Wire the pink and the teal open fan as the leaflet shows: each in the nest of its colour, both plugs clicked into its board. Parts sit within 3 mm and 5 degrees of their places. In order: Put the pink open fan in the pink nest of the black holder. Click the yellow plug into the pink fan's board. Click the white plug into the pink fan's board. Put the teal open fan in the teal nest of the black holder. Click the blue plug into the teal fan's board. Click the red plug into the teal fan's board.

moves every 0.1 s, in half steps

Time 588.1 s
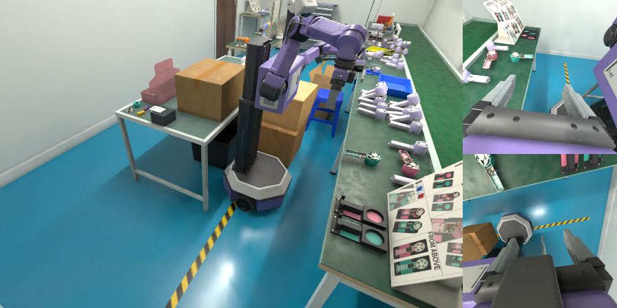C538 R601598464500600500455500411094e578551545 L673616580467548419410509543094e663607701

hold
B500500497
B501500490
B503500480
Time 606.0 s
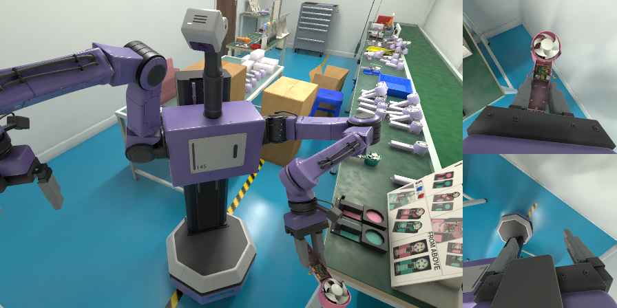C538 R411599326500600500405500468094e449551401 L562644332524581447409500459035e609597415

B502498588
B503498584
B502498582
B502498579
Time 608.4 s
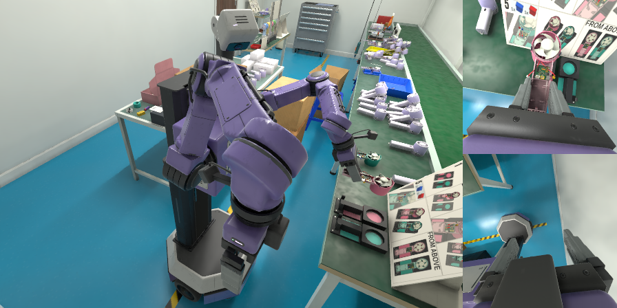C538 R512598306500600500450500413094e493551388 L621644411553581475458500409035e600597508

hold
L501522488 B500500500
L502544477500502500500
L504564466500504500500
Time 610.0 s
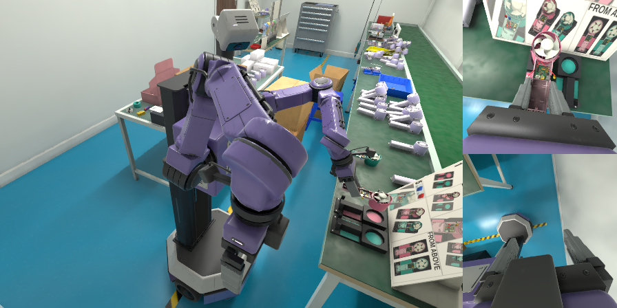C538 R511598306500600500450500413094e493551388 L622657404553581474455500410035e602602501

L519550491
L519556491
L513554495
L507548497
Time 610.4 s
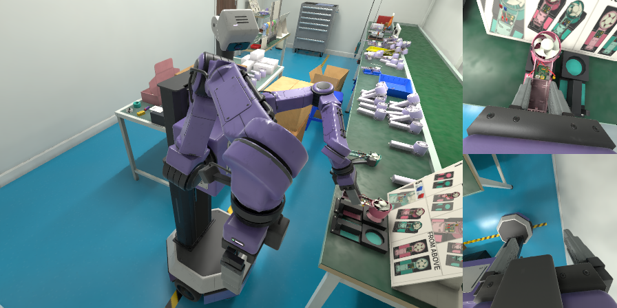C538 R512598306500600500450500413094e493551388 L625666403553581474456500410035e604605499

L503542500
L500536500
L500528500
L500518500
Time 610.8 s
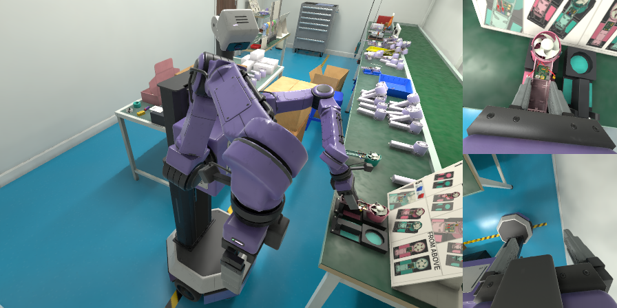C538 R512598306500600500450500413094e493551388 L625672403553581474456500410035e604608498

hold
hold
hold
L500500500500500500515
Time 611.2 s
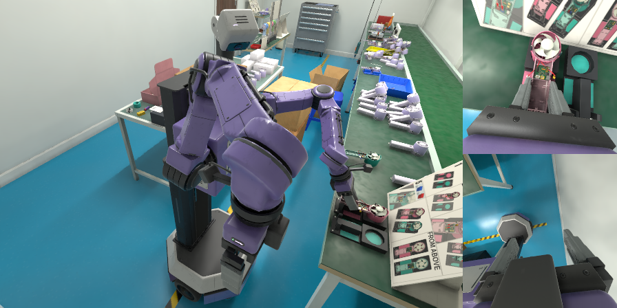C538 R512598306500600500450500413094e493551388 L625673403553581474456500410035e604609498

L500500500500498500513
hold
hold
L499496502
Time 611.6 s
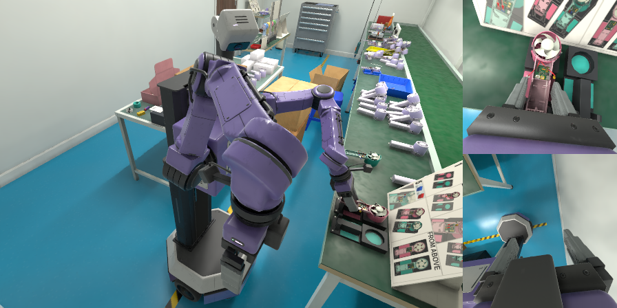C538 R512598306500600500450500413094e493551388 L625673403553581475457500410048e604609498

L492476504
L484456506499496502494
L484452498496474512500
L485464490493448524493
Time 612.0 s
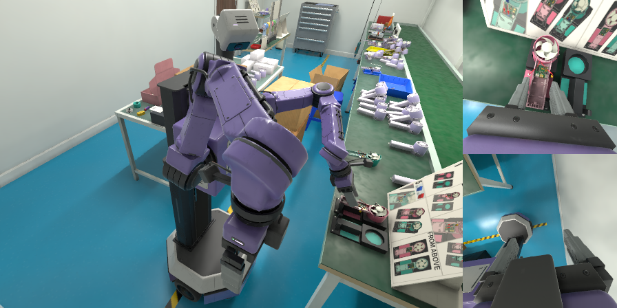C538 R511598307500600500450500413094e493551388 L623667403552582477463497407035e604606498

L493482478491426537500
L498494472489414544493
L502500470489410544500
L504502471489410544493
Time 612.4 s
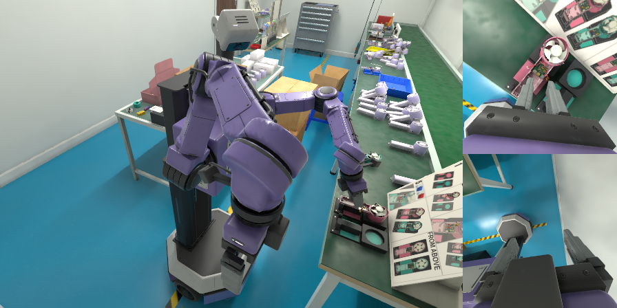C538 R512598306500600500450500413094e493551388 L623665399539592494511489401021e604606487

L504502471489410544500
L506502470487412542493
L508502471487412542500
L510504473488414541497
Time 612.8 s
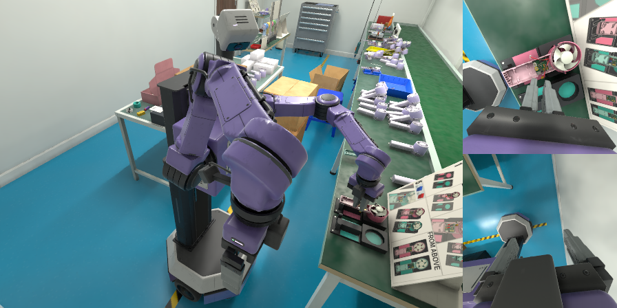C538 R512598306500600500450500413094e493551388 L624666394516599502560491420011e603609477

L509510477489426536500
L507520483492444529500
L504522491496466517500
L501516496
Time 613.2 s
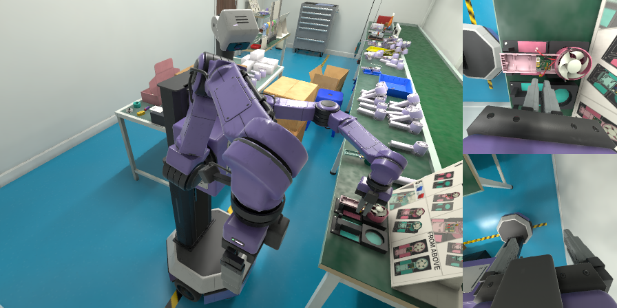C538 R512598306500600500450500413094e493551388 L625669391500600501582500443011e602614472

hold
hold
hold
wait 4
L500506503
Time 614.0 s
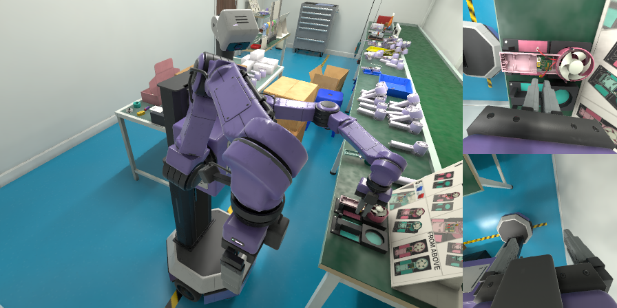C538 R512598306500600500450500413094e493551388 L624669391500600500583500444011e602615472

L501514506
L503516507
L502512504
hold
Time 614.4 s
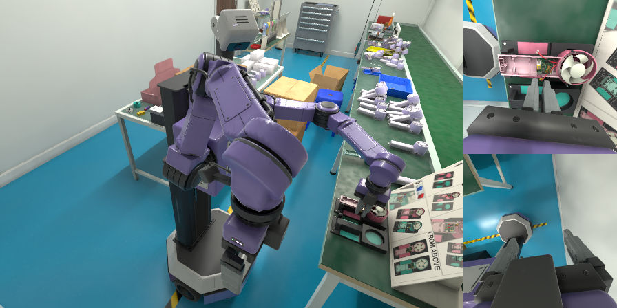C538 R512598306500600500450500413094e493551388 L625671392500600500583500444011e603616473

hold
hold
L500500500500500500489
hold
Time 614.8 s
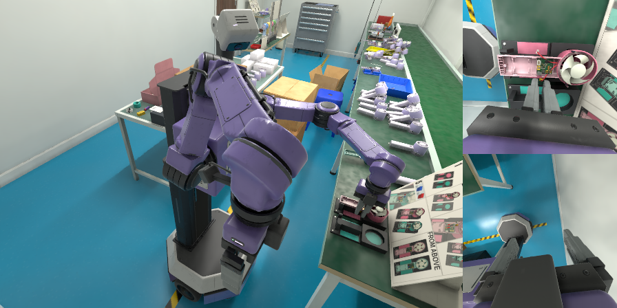C538 R512598306500600500450500413094e493551388 L625671392500600500583500444004e603616473

hold
hold
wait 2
L499494502
L500488503
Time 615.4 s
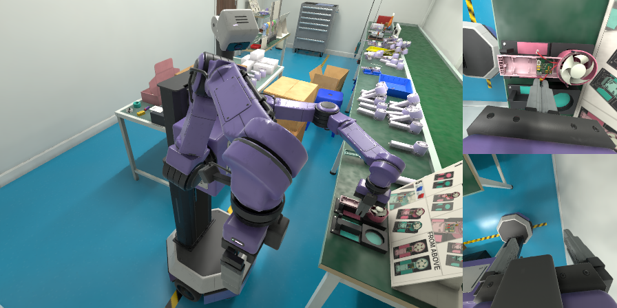C538 R512598306500600500450500413094e493551388 L625671392500600500583500444004e603616473

L500484503
L500486503500502500500
L499490504500516500500
L497494508500536500500
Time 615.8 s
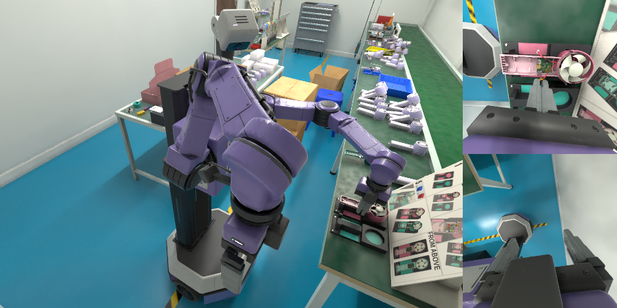C538 R512598306500600500450500413094e493551388 L625669392500600500582500442004e603614473

L495498514500560500500
L496500519500578500500
L497500522500590500500
L497500522500596500500
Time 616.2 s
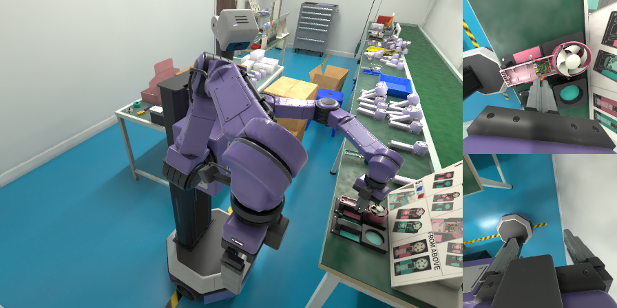C538 R512598306500600500450500413094e493551388 L624669395500600500554500416004e603613476

L497498525500598500500
L499500526500600500500
L500500527502600501500e503494527
L503500527502596501500
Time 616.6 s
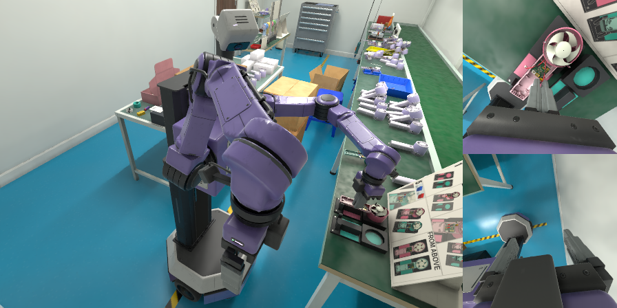C538 R512598306500600500450500413094e493551388 L624669399500600500501500400004e604611481

L502498521500584500500
L503498517500568500500
L502500511500546500500
L503500507500526500500
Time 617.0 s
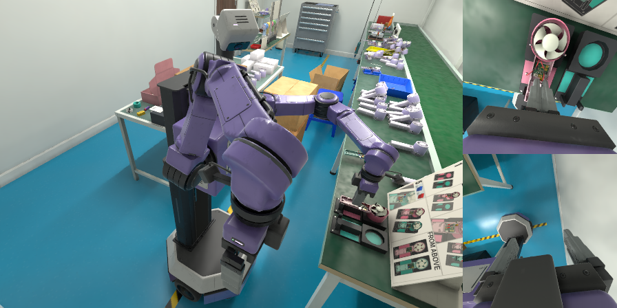C538 R512598306500600500450500413094e493551388 L624669402500600500460500408004e604610483

hold
hold
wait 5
L503500500
L503502500500502497500
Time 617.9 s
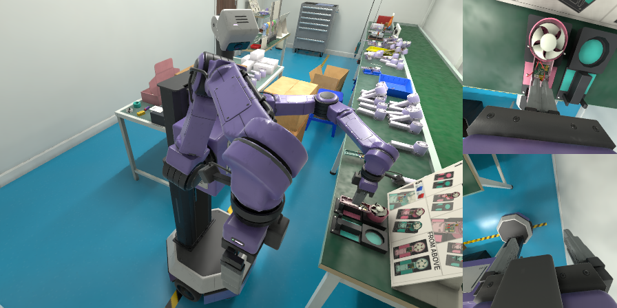C538 R512598306500600500450500413094e493551388 L625669402500600500456500410004e604610484

hold
L503504500
L503504500
L502506501
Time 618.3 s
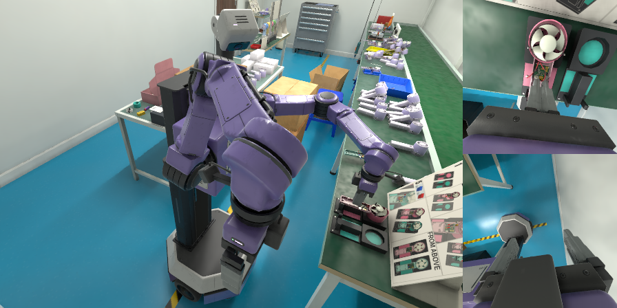C538 R512598306500600500450500413094e493551388 L625669402501600500455500411004e604610484

L500506500
L500508500
L500508500
L500508500
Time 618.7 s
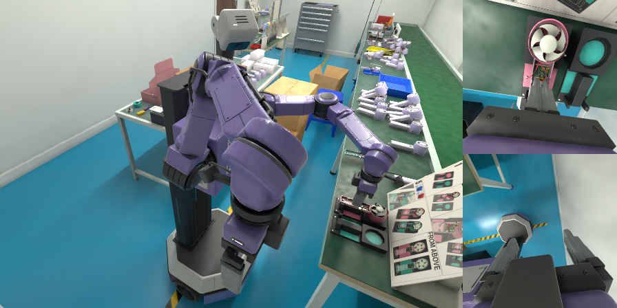C538 R512598306500600500450500413094e493551388 L625670402501600500455500411004e604611484

L500508500
L500508500
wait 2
L500502500
L500496500
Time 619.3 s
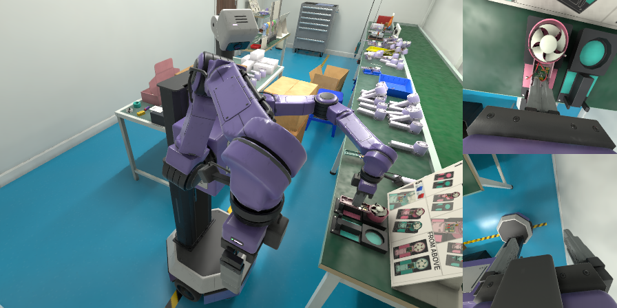C538 R511598306500600500450500413094e493551388 L625670402502600499455500411004e604611484

hold
L500494500
hold
hold
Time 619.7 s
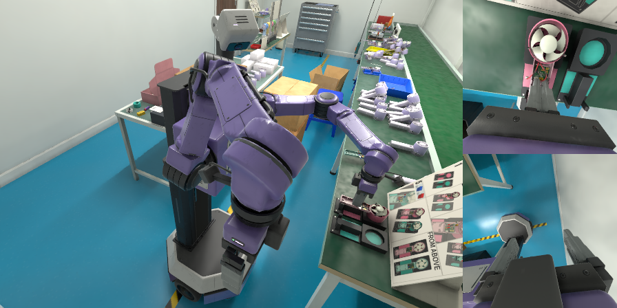C538 R512598306500600500450500413094e493551388 L625670402501600500455500411004e604610484

hold
hold
L500502500
L500504500500500500514
L500504500500500500505
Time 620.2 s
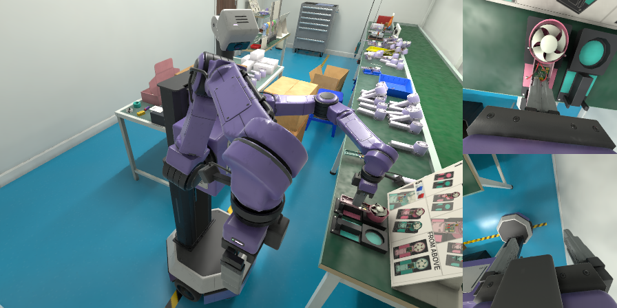C538 R512598306500600500450500413094e493551388 L625670402501600500455500411012e604610484

hold
L498502503
L494494505
L490478507500506500500
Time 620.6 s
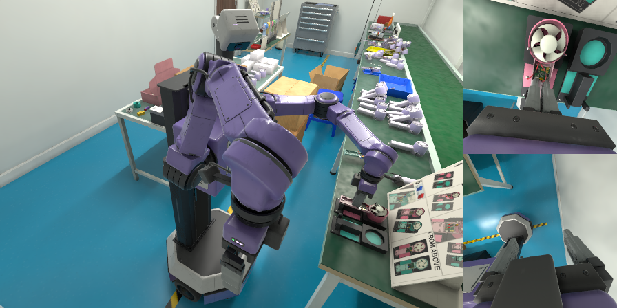C538 R512598306500600500450500413094e493551388 L625670402501600500455500411008e604610484

L491464509502518501500
L498468513504542501500
L507480517508566503500
L513494519509586504500
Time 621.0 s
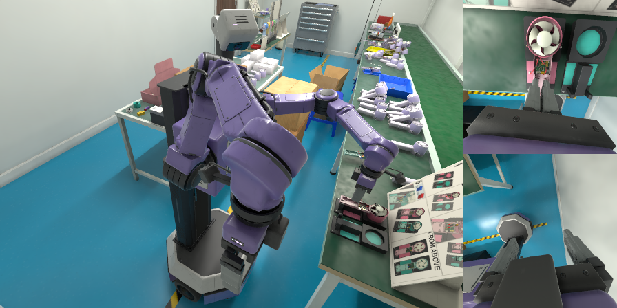C538 R511598306500600500450500413094e493551388 L624666404501600501440501420008e604607485

L518498520509596504500
L518500520510598502500
L521500519510600502505
L521500519510600502500
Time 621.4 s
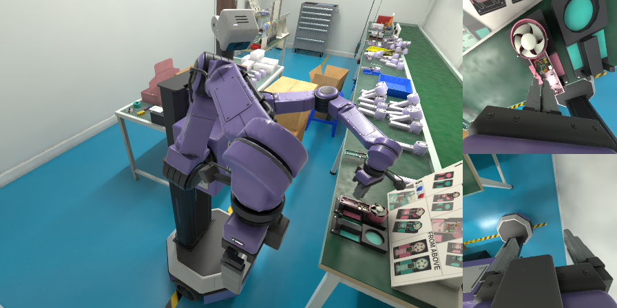C538 R512598306500600500450500413094e493551388 L627665408501600507407503463013e603604484

L520500517510600502500
L521500515510598502500
L521502512510594502500
L517510510508580503500
